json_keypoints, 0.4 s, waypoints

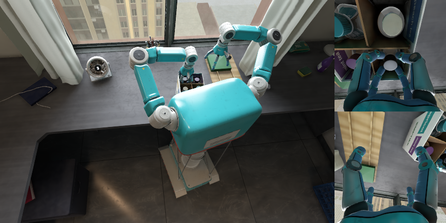R 340 -202 1077, 0 -1 -100, 70 72 -1, 126, tips 0 -71 123, 71 0 123, 0 71 123, -71 0 123. L 334 5 984, 3 2 -100, -46 89 0, 37, tips 0 25 124, 25 0 124, 0 -26 124, -24 0 123. Base. Camera -351 424 1930, 46 -21 -87, -35 -94 4
{"right": {"points": [339.8, -200.6, 1197.3, 288.7, -254.0, 1077.8, 390.8, -149.5, 1076.8], "thumb": [0.0, -70.8, 122.9], "index": [71.0, 0.0, 123.1], "middle": [0.0, 71.1, 123.3], "ring": [-70.8, 0.0, 122.8]}, "left": {"points": [330.1, 3.2, 1103.7, 320.5, 30.4, 983.8, 346.5, -20.1, 983.7], "thumb": [0.0, 24.6, 124.1], "index": [24.7, 0.0, 123.7], "middle": [0.0, -25.7, 123.5], "ring": [-24.2, 0.0, 123.2]}, "base": [0.0, 0.0, 0.000]}

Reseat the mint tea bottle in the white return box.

{"right": {"points": [339.6, -200.7, 1197.4, 288.5, -254.0, 1077.9, 390.6, -149.5, 1076.9], "index": [71.7, 0.0, 122.5], "middle": [0.0, 71.2, 123.3], "ring": [-70.9, 0.0, 122.8]}, "left": {"points": [329.9, 2.8, 1110.4, 320.3, 30.2, 990.5, 346.4, -20.7, 990.4], "thumb": [0.0, 25.3, 123.1], "index": [25.5, 0.0, 123.7], "middle": [0.0, -25.0, 123.5], "ring": [-25.1, 0.0, 123.2]}}
